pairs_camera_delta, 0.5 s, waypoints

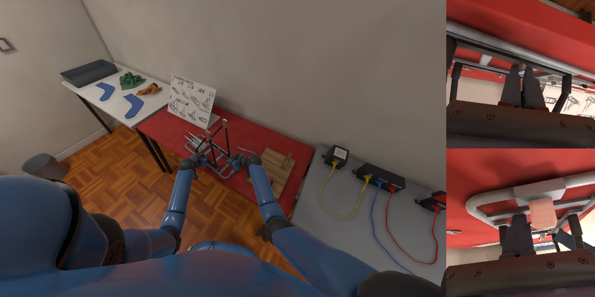R 39 83 931, -52 7 85, -68 57 -46, 0. L -108 58 935, 30 -12 95, -92 -31 25, 9. Base. Camera 805, 0 -62 -78

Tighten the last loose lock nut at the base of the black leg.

R: position x=+0 y=+4 z=+6 rotation rx=-0.5 ry=+0.2 rz=-0.2 grip=+1 | L: position x=+0 y=+0 z=+2 rotation rx=+0.2 ry=+24.7 rz=+30.9 grip=-9 | base forward=+0 left=+0 turn_left=+0.0
